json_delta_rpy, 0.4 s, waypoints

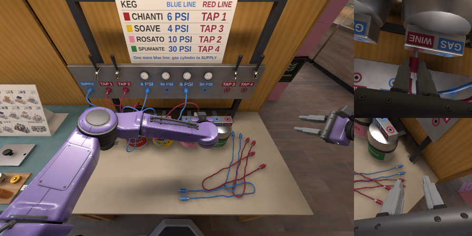R 461 -474 339, 69 33 -64, 71 -44 55, 38. L 587 -100 248, 89 1 -46, -1 100 0, 17. Base. Head 1 48. Camera 128 1 739, 67 1 -74, 1 -100 0

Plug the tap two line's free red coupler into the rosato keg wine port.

{"right": {"position": {"x": 0.3, "y": 0.0, "z": -0.3}}, "left": {"position": {"x": 0.4, "y": -0.7, "z": -7.7}, "rotation": {"roll": 0.1, "pitch": -0.1, "yaw": 0.0}, "grip": 0.00}}
